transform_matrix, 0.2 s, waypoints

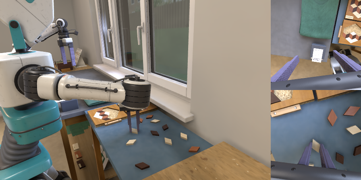R 427 -252 18, 0 0 -100, 77 -64 0, 28. L 400 347 316, 0 0 -100, 0 -100 0, 128. Base. Camera -97 -848 505, 64 69 -33, 72 -69 -6
right matrix: 0.644 0.765 0.001 0.427 0.765 -0.644 0.002 -0.252 0.002 0.000 -1.000 0.018; gripper: 0.028
left matrix: 1.000 0.000 -0.001 0.400 0.000 -1.000 -0.001 0.347 -0.001 0.001 -1.000 0.316; gripper: 0.128
base: 0.000 0.000 0.000

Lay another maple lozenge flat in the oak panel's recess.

right matrix: 0.647 0.762 0.001 0.427 0.762 -0.647 0.002 -0.249 0.003 0.000 -1.000 0.031; gripper: 0.000
